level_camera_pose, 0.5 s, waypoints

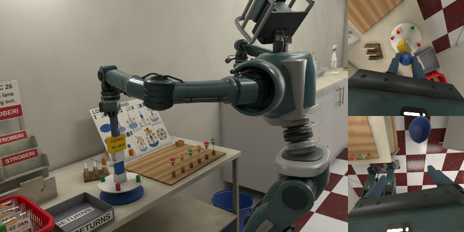R 345 247 1610, 0 100 0, 53 0 85, 110. L -235 307 1079, 0 100 0, 8 0 -100, 31. Base. Camera 565, -1 24 97, 100 6 0
R586562653500600500553500585110 L441577520500600500508500400031 B500500500

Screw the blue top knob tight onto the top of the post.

L441577520500600500506500400045
